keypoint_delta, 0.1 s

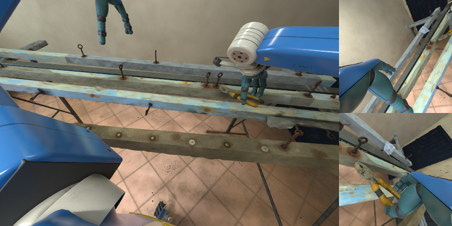R 294 310 372, 13 97 -21, 83 0 56, 48, tips 16 16 124, 21 79 125, 4 79 125. L -167 130 467, 0 100 0, -48 0 -88, 96, tips 15 12 123, 21 -106 124, 4 -106 125. Camera 1509, 0 72 69, 100 0 0

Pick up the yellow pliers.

R500499499511501510487501494t500526494i499488498m501483496 L500500499500500501500500501
